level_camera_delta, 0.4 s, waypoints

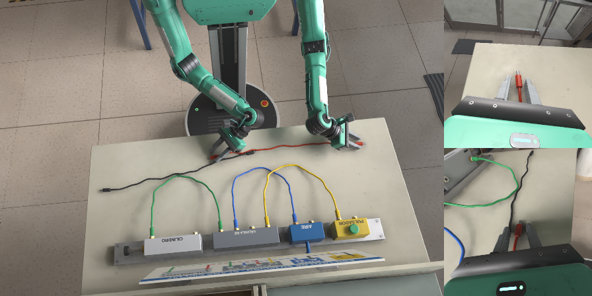R -81 1306 582, -69 56 -45, -54 2 84, 36. L 472 1310 626, 81 57 -11, -13 0 -99, 31. Base. Camera 1326, -4 91 42, 100 4 0

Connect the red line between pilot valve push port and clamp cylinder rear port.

R499507499502500500464 L500502499500500500469 B500500500
